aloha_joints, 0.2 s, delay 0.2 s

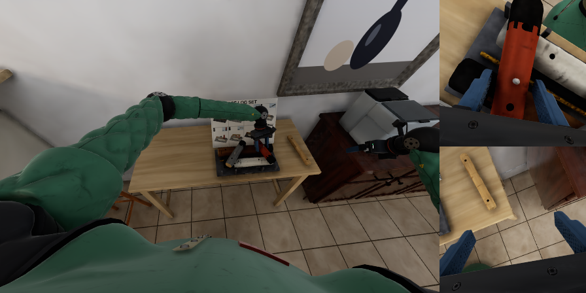R joints -8 53 15 123 -127 85 13, 621 -552 1063, 47 4 -88, 9 -100 0, 110. L joints 71 13 -99 76 -77 70 -89, 719 -156 879, -38 -25 -89, -54 84 0, 57. Torso joints 853. Base. Head 9 52. Camera 137 5 1605, 60 10 -79, 16 -99 -1
[1.246, 0.220, -1.735, 1.333, -1.345, 1.220, -1.548, 0.52, -0.144, 0.926, 0.256, 2.148, -2.223, 1.478, 0.229, 1.00, 0.853, 0.000, 0.000, 0.000, 0.157, 0.906]

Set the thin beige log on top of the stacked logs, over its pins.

[1.301, 0.259, -1.707, 1.420, -1.324, 1.255, -1.486, 0.52, -0.024, 0.909, 0.098, 2.083, -2.264, 1.448, 0.221, 0.61, 0.853, 0.000, 0.000, 0.000, 0.156, 0.906]
